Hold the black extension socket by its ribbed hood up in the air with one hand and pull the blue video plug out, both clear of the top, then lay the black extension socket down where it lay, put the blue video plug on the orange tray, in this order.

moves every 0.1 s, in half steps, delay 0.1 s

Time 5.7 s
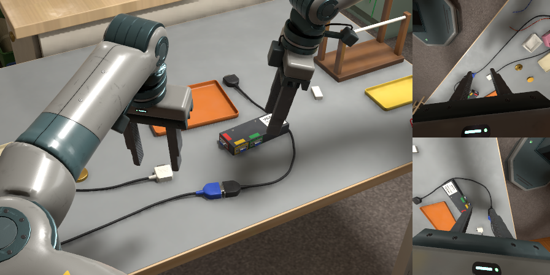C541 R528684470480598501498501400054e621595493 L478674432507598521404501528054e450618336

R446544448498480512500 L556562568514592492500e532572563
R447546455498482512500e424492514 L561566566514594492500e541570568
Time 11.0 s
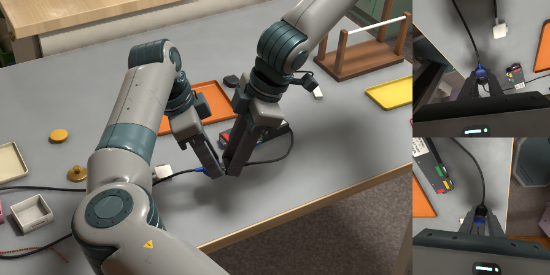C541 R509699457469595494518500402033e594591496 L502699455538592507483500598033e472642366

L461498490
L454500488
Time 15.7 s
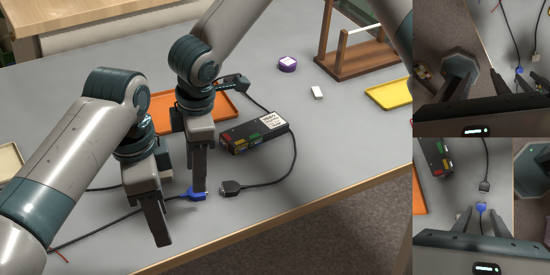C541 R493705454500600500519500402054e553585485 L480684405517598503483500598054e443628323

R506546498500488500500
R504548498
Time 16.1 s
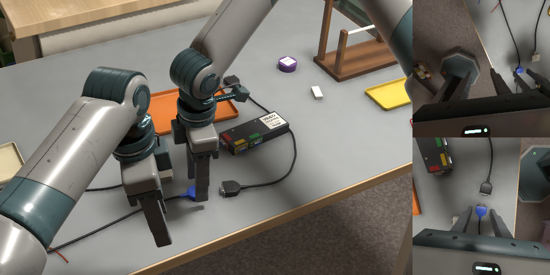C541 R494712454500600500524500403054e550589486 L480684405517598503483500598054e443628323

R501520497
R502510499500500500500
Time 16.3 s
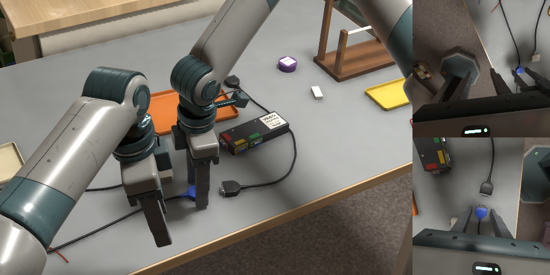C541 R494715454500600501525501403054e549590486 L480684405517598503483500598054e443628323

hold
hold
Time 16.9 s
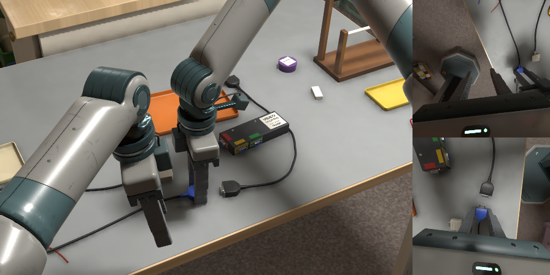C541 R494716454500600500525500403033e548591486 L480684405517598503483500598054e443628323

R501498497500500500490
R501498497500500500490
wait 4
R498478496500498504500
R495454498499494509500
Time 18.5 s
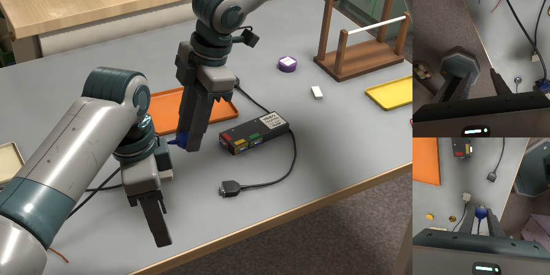C541 R488679454477597489546500411033e575583491 L480684405517598503483500598054e443628323

R465352551483466527500
R460372581483464527500
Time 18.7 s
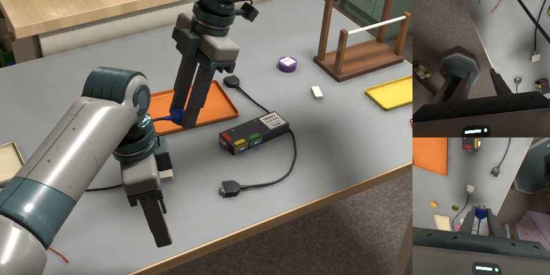C541 R486666456471594482553500415033e583585493 L480684405517598503483500598054e443628323

R454404614483464522500
R453440638486464519500
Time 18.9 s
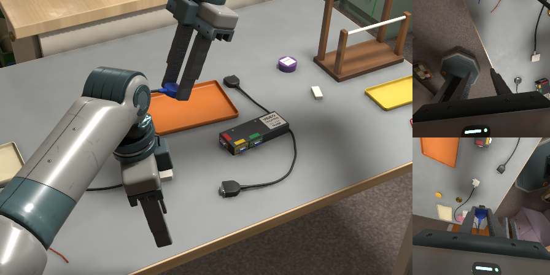C541 R483657463468591475561500421033e588588495 L480684405517598503483500598054e442628323

R455482654492468512500
R461516659498472505500
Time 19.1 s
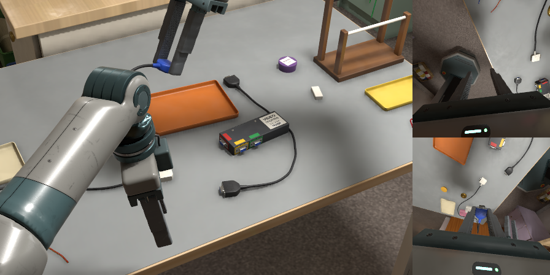C541 R479652474466588468568499427033e588592496 L480684405517598503483500598054e442628323

R473552650506476498500
R484578636512480493500
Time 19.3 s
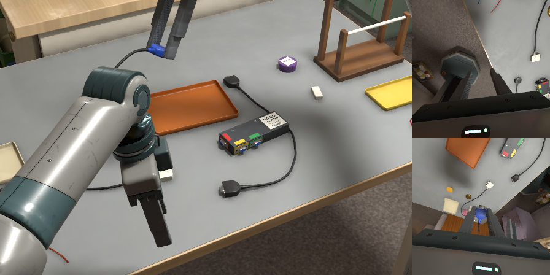C541 R476653486468588464574499433033e583594497 L480684405517598503483500598054e442628323

R496604612519486488500
R507618590525490483500
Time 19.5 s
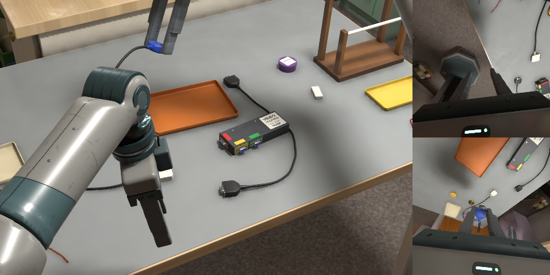C541 R474659497472589464578500437033e577597497 L480684405517598503483500598054e442628322

R515626569528494480500e443514493
R520628554530498479500e449508491
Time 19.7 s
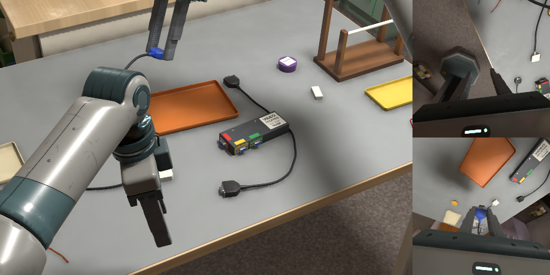C541 R474669504476592469579500439033e572599497 L480684405517598503483500598054e442628322

R523624545530500479500
R525620540528500480500
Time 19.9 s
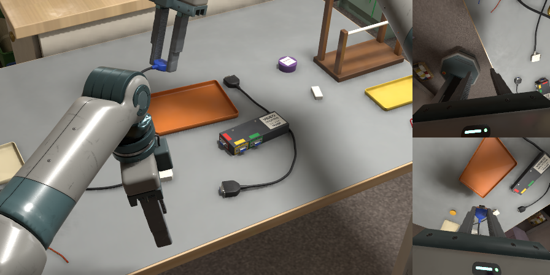C541 R476679508482595476580500439033e569600497 L480684405517598503483500598054e442628322

R525614535527500480500
R524608533525500481500
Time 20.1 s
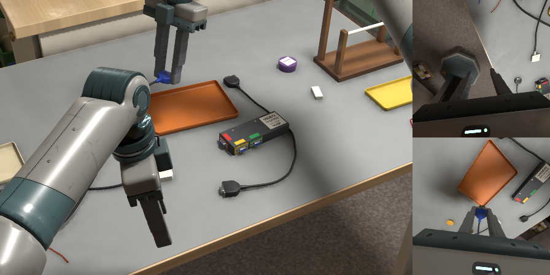C541 R477688512487598484579500439033e566601496 L480684405517598503483500598054e442628322

R522604532523500482500
R520598528524500484500
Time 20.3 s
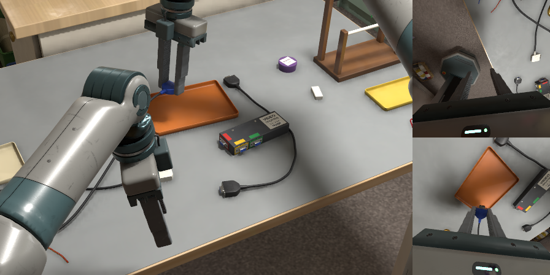C541 R479697515492599490579500439033e563602496 L480684405517598503483500598054e442628322

R516590524518500486500
R512580514513500490500e452522489
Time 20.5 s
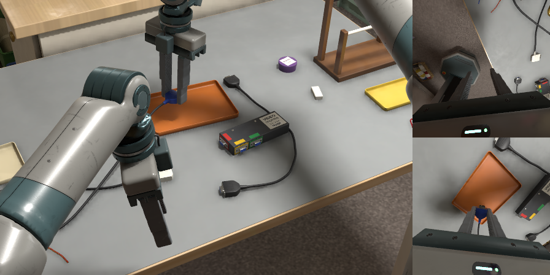C541 R481705517497600496579500439033e559604495 L480684405517598503483500598054e442628322

R507558508508500494500e461512488 L501498497
R506536504e468504489
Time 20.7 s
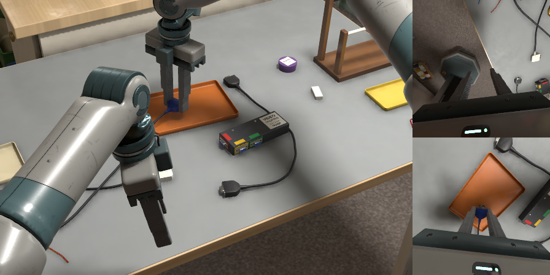C541 R481712518500600499579500439033e556606495 L480684405517598503483500598054e442628322

R503516501
hold
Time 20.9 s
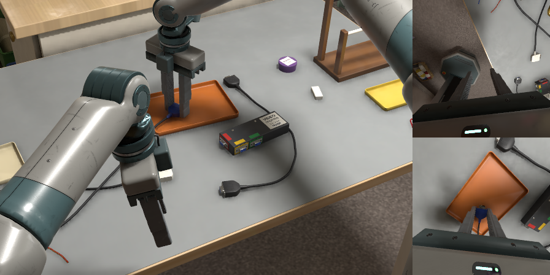C541 R482714519500600500579500439033e554606494 L480684405517598503483500598054e442628323

hold
hold
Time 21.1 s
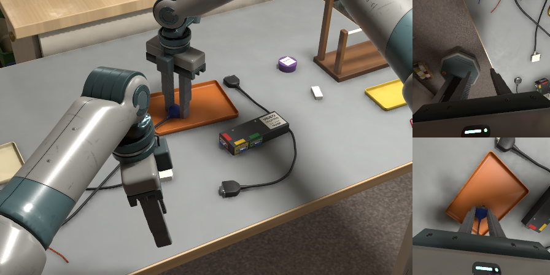C541 R482715519500600500579500439033e553606494 L480684405517598503483500598054e442628323

R501498497
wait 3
R501498497500500500523
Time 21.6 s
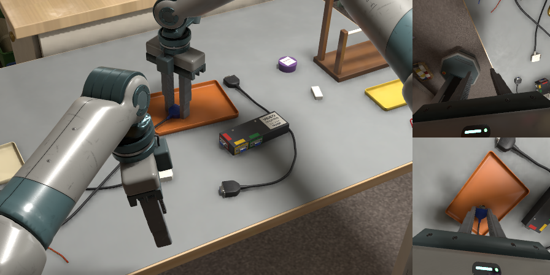C541 R482715519500600500579500439033e553606494 L480684405517598503483500598054e442628323

hold
hold
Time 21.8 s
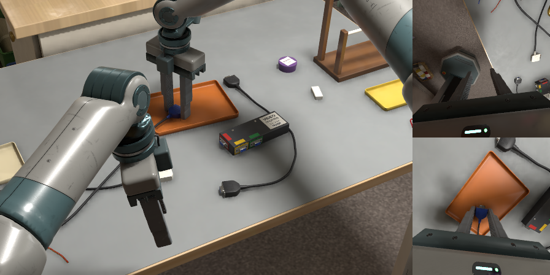C541 R482715519500600500579500439053e553606494 L480684405517598503483500598054e442628323

hold
R501488497
R501476497
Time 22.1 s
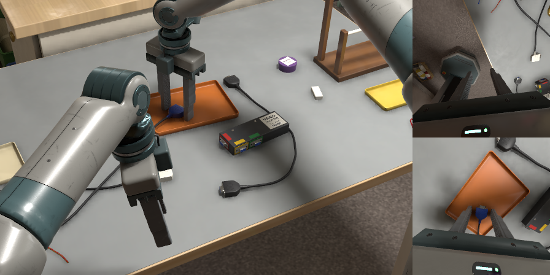C541 R482715519500600500579500439056e553606494 L480684405517598503483500598054e442628323

R500454494
R496430491
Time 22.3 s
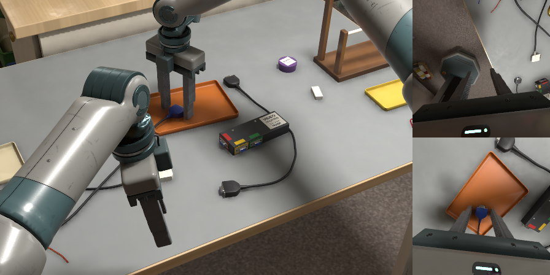C541 R482714519500600500579500439056e553606494 L480684405517598503483500598054e442628323

R491408482
R485396474
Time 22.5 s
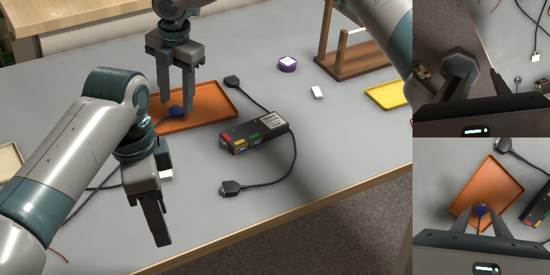C541 R481709518500600500579500439056e554604493 L480684405517598503483500598054e442628322

R482400471
R483416475
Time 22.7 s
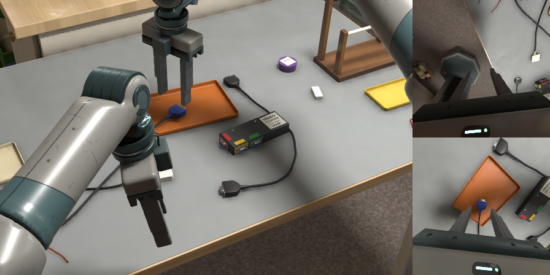C541 R480701517500600500579500439056e555600493 L480684405517598503483500598054e442628322

R488440481
R495466487
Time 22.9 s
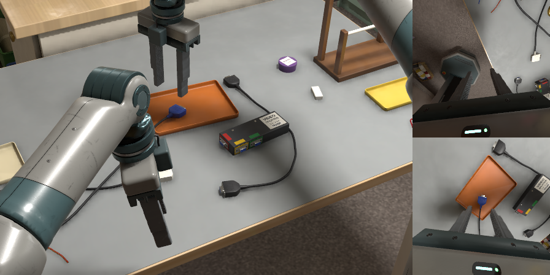C541 R478694515500600500580500439056e555596491 L480684405517598503483500598054e442628322

hold
hold
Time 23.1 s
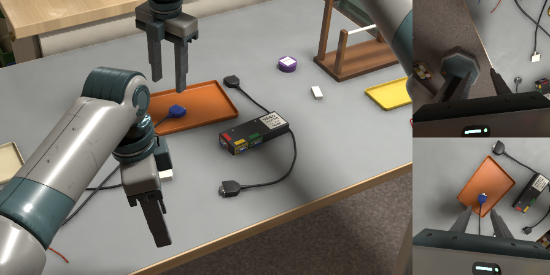C541 R478692514500600500579500439056e555594491 L480684405517598503483500598054e442628323

hold
R501496497
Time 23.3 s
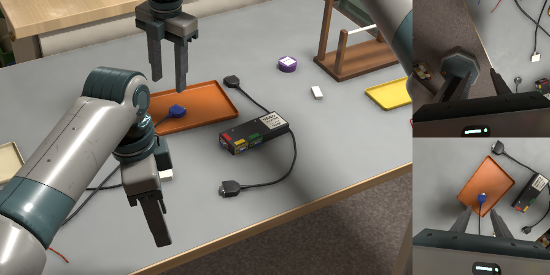C541 R478692514500600500579500439056e555594491 L480684405517598503483500598054e442628323

hold
hold
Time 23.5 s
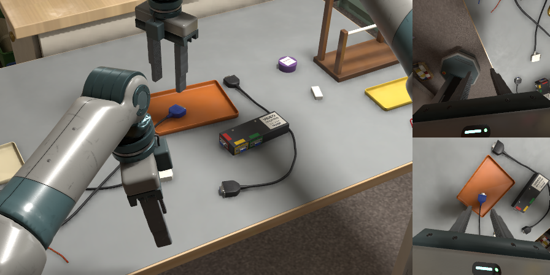C541 R478692514500600500579500439056e555594491 L480684405517598503483500598054e442628323

hold
hold
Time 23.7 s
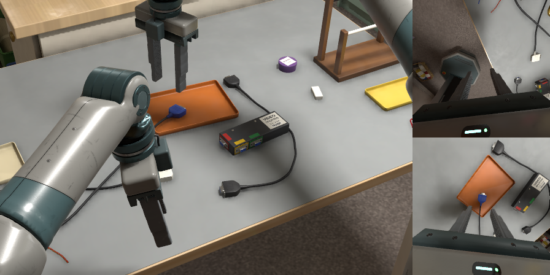C541 R478691514500600500579500439056e555594491 L480684405517598503483500598054e442628323

hold
hold
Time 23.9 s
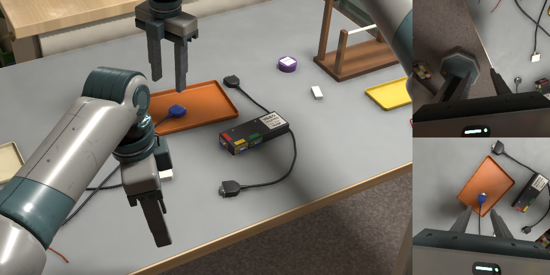C541 R478691514500600500579500439056e555594491 L480684405517598503483500598054e442628323

done
